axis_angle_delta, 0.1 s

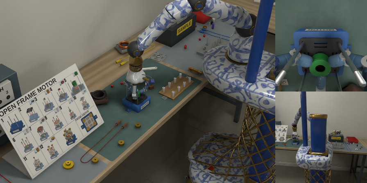R 366 441 57, -1 -1 -100, 50 87 -1, 28, tips 0 -24 131, 19 10 132, -19 10 132. Base. Camera -584 1631 1257, 49 -62 -61, -78 -62 0

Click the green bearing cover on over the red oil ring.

position: 0.0 0.0 -0.3; gripper: 1.4; thumb: 0.0 0.9 -0.4; index: -1.0 -0.6 -0.6; middle: 1.1 -0.7 -0.7
base: 0.0 0.0 0.0
